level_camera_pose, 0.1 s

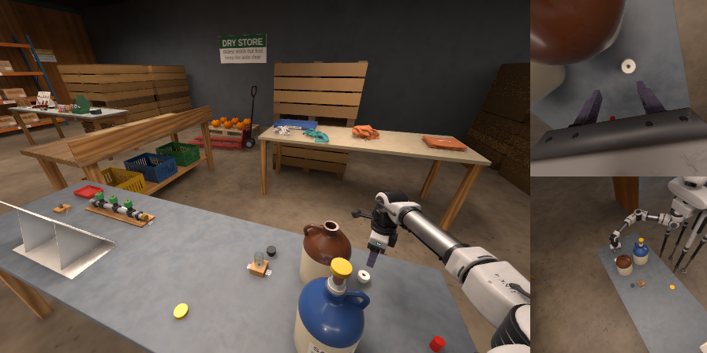R 364 560 472, 1 100 -1, 56 0 83, 62. Base. Camera 727, 0 47 88, 100 0 0
R591640368501600499556500583062 B500500500

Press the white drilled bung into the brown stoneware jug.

R593647371501600499569500573062
